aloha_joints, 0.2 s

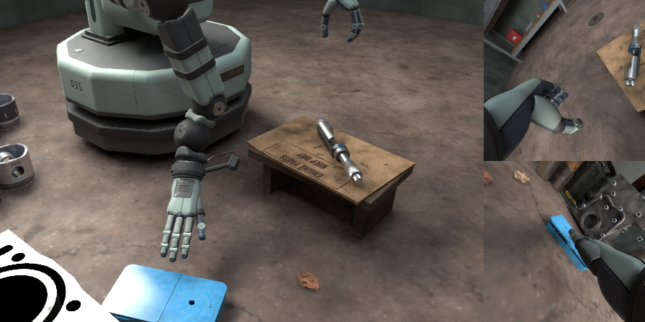R joints 97 13 16 98 54 31 60, 468 -349 31, 11 -11 -99, 50 -85 15, 25, tips 47 87 62, 22 120 82, 4 129 85, -15 122 81. L joints 146 31 43 129 54 7 14, 460 173 306, -2 -10 -99, -97 -24 5, 47, tips 13 -9 104, 17 -69 105, 3 -69 105, -10 -69 103. Torso joints 21. Camera 970 -806 624, -54 66 -53, 77 64 0
[2.540, 0.533, 0.744, 2.258, 0.945, 0.124, 0.236, 0.58, 0.013, -0.009, 0.104, 0.017, -0.069, 0.105, 0.003, -0.069, 0.105, -0.010, -0.069, 0.103, 1.693, 0.232, 0.283, 1.714, 0.950, 0.534, 1.043, 0.31, 0.047, 0.087, 0.062, 0.022, 0.120, 0.082, 0.004, 0.129, 0.085, -0.015, 0.122, 0.081, 0.021]

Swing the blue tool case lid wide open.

[2.540, 0.533, 0.744, 2.258, 0.945, 0.124, 0.236, 0.58, 0.013, -0.010, 0.104, 0.017, -0.069, 0.105, 0.004, -0.070, 0.105, -0.010, -0.069, 0.103, 1.699, 0.231, 0.280, 1.720, 0.949, 0.533, 1.033, 0.31, 0.047, 0.087, 0.062, 0.023, 0.120, 0.082, 0.004, 0.129, 0.086, -0.015, 0.122, 0.082, 0.021]
